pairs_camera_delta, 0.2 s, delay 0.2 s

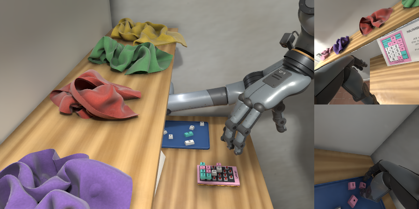R -42 84 1324, 3 88 47, -61 -36 71, 10, tips 17 27 124, 25 65 125, 6 44 75, -13 40 66. L 191 54 574, 3 88 47, 95 -17 27, 96, tips 17 13 122, 29 -106 123, 6 -107 125, -18 -107 121. Camera 715, -3 -88 -47

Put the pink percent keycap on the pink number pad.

R: position x=+0 y=+0 z=+0 grip=-10 thumb thumb_x=+0 thumb_y=+8 thumb_z=+0 index index_x=+0 index_y=-8 index_z=+0 middle middle_x=+0 middle_y=+0 middle_z=+0 ring ring_x=+0 ring_y=+0 ring_z=+0 | L: position x=+0 y=+0 z=+0 rotation rx=+0.0 ry=-0.1 rz=+0.0
